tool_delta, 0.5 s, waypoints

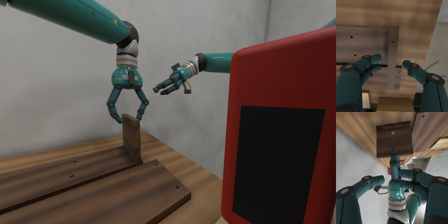R -39 -17 408, -74 53 -41, 48 0 -88, 26, tips 0 -22 130, 12 21 131, -12 21 130. L -122 65 350, 0 100 0, 82 0 57, 44, tips 0 31 145, 12 -30 147, -12 -30 146. Base. Camera 200, 0 14 99, 100 0 0

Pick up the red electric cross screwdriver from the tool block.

R410542452526561527501t500500501i500500500m500500500 L499462445500500500499t500500500i500500500m500501500 B500500500
